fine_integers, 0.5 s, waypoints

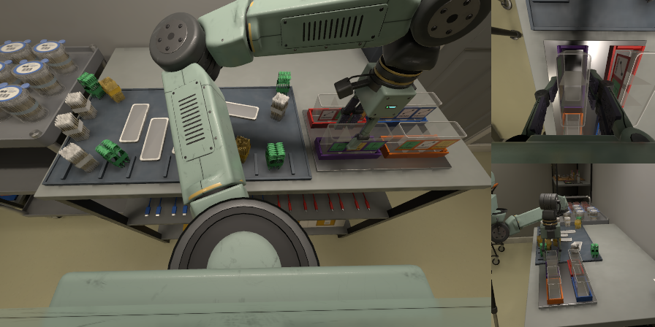R 504 -250 82, 0 0 -100, 100 1 0, 48. Base. Head -1 60. Camera 223 -1 433, 50 -1 -87, -2 -100 0
50383,-24961,8190,22133,22289,-15,4814,0,0,0,-190,10456

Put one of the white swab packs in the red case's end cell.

50486,-24958,8667,22141,22295,-38,5992,-2,3,0,-192,10455
